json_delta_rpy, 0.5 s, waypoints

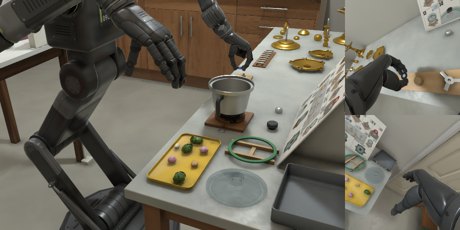R 423 -378 321, 0 0 -100, 100 0 0, 96, tips 15 -12 123, 21 106 124, 4 106 125, -13 107 122, -28 104 102. L 392 353 89, 0 0 -100, -89 -46 0, 16, tips 15 -31 124, 25 -61 126, 6 -63 125, -10 -42 56, -22 -42 51. Base. Camera 766 -984 584, -40 79 -46, 90 44 -3

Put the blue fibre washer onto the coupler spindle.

{"right": {"position": {"x": 0.9, "y": -0.4, "z": -0.5}, "rotation": {"roll": 0.1, "pitch": 0.1, "yaw": 0.0}}, "left": {"position": {"x": 34.0, "y": -168.1, "z": 80.2}, "rotation": {"roll": 0.1, "pitch": 0.3, "yaw": -7.9}, "grip": 0.02, "thumb": {"thumb_x": 0.6, "thumb_y": -9.4, "thumb_z": -2.4}, "index": {"index_x": -1.5, "index_y": 5.3, "index_z": -1.6}, "middle": {"middle_x": -0.1, "middle_y": 4.3, "middle_z": -1.5}, "ring": {"ring_x": -0.5, "ring_y": 0.5, "ring_z": 0.5}, "little": {"little_x": 0.6, "little_y": 0.7, "little_z": 0.6}}, "base": {"forward": 0.0, "left": -0.1, "turn_left": 0.0}}
